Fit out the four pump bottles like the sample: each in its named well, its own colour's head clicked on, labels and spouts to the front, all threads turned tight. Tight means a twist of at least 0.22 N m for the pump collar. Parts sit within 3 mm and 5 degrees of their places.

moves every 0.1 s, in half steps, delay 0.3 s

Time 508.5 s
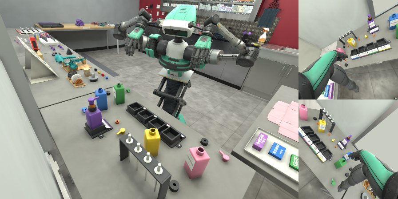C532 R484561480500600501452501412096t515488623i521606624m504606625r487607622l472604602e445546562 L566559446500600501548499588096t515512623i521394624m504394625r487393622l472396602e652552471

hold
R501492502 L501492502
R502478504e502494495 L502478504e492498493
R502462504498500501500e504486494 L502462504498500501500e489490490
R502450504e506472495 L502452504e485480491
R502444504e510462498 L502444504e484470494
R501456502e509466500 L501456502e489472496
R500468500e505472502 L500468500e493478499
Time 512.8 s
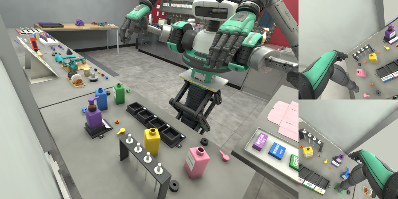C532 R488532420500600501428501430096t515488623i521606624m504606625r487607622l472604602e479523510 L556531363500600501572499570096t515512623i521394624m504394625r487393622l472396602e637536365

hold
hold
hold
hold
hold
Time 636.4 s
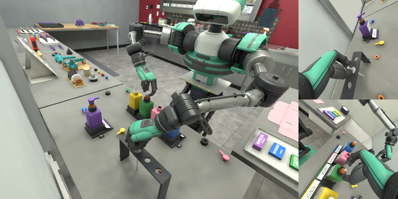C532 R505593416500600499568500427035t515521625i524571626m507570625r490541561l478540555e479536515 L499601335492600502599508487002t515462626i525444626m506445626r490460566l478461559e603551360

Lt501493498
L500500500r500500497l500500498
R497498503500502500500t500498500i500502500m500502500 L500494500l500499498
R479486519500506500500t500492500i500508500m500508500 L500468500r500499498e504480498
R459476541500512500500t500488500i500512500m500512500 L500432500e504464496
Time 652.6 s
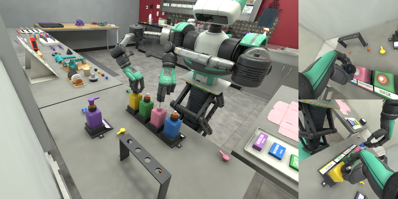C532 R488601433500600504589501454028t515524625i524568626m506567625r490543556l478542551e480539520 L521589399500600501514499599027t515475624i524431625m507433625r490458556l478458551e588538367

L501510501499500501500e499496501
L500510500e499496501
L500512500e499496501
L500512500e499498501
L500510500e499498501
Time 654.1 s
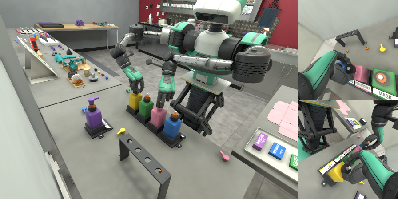C532 R488601433500600504589501454028t515524625i524568626m506567625r490543556l478542551e480539520 L521598399499600498514502599027t516475624i524432625m507433625r490457555l478458551e587535368

L500510500e496500502
L501506499e499498501
Rt501517496i498490497m500494498 L500500500e500502500
Rt501518495i498489497
hold
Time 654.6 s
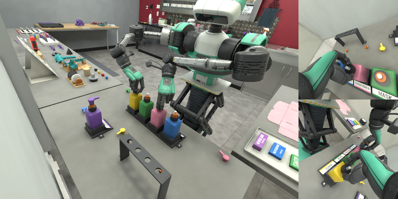C532 R488601433500600504589501454028t515524625i524567626m506567625r490543556l478542551e480539520 L521601399499600498514502599027t515475624i524432625m507433625r490457555l478458551e586535368

hold
hold
hold
R500500500496518502500t502515496i499491497m500496498 L501500499500518497500
R500500500494540503500 L500500497500542494500t502480494m499510496
R500502503497570503500t502517496i498490497m500495498 L500500497500572494500
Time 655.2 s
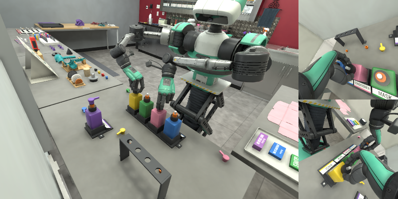C532 R488601433500600504589501454028t514524624i523567626m506567625r490543556l478542551e480539520 L521601399499600498514502599027t515475624i524432625m507433625r490457555l478458551e586535368

R500502500499590501500e521492574 L501502496501594496500e579478459
R500500500500594500500m500494498 L503502497501600499500
R500502500500590500500t503520495i499488497m500493498 L501502496501596499500
R500502500499586499500t504522494m500492498 L498502496501592499500e579496475
R500502500499584499500 L498502496503590500500t499480495
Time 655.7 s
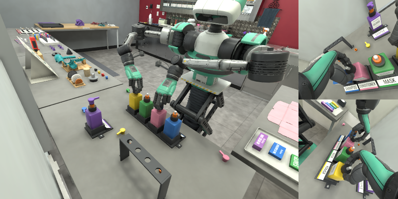C532 R488601433499600501552502415028t514524624i523567625m506568625r490543556l478542551e483539532 L521601399502600499565500576027t517475624i523432625m506434625r490457555l478458551e596532363

R500502500500584500500i498487496 L500502497504588498500e558488488
R500502500501578501500 L498502496501582499500e534480496
R500502500500574500500 L498502496501576499500
R500502500500572500500 L498502496503572500500
R500502500501570501500 L497502494503572500500t498480494
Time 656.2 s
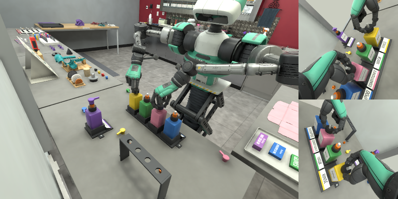C532 R488601433500600501478501402028t514525624i524567625m507568625r490543556l478542551e486538541 L521601398502600499600499504027t517475624i523431625m506434625r490457555l478458551e615530357

R501502499503570500500 L497504494501572499500e490546496
R501502499503574500500 L497504497501576499500
R500502500503584500500e478494416 L499504499503588497500
R497502500503594500500 L499504499503600497500
R499502499503600500500 L497504497503608497500
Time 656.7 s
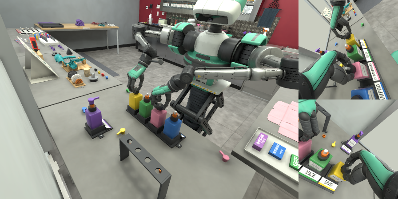C532 R489601433500600500424500435028t514525624i524567625m507568625r490543556l478542551e483538533 L520601398500600499581499441027t516475624i523432625m506434625r490457555l478458551e617532356

R500502500503604500500t505522494m499491497e494506393 L497504500500610497500
R501502499503606500500e501476397 L497502500500612497500
R501502499503602500500e510452405 L499502501500608497500t497480494m501509497
R501500499503584500500e513450427 L499502501500588497500
R500500500504562498500e513462452 L500502500500564497500
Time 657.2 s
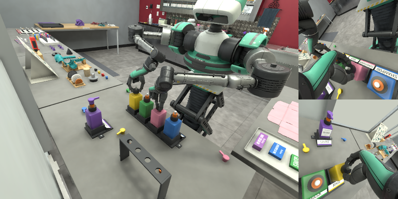C532 R489601433500600499402500517028t514524624i524567625m506567625r490543556l478542551e479539509 L520601398500600500501500400027t516475624i523431625m505434625r490457555l478458551e600543360

R500500500503534497500 L499500499497536497500
R501500499501512499500 L499500499t501481495
hold
hold
R500500500501498499500t503517496i499490498m500494498e503488497 L503500500500498500500t502485496i499508498m500508497
